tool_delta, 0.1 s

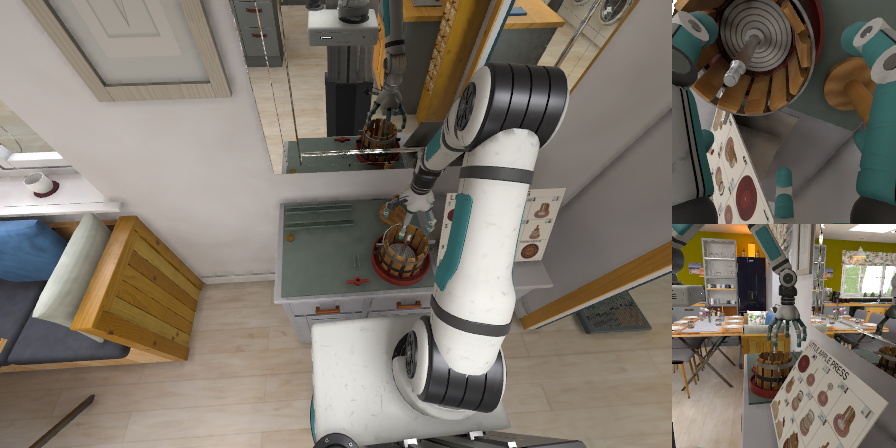R 250 791 556, 0 100 0, 44 0 90, 144, tips 0 -83 147, 72 -24 147, 45 63 147, -47 64 147, -73 -24 147. Base. Camera 1017, 0 83 55, 100 0 0

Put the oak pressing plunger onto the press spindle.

R527552516500500500484t500507500i490503500m494492500r506492500l510503500 B500500500
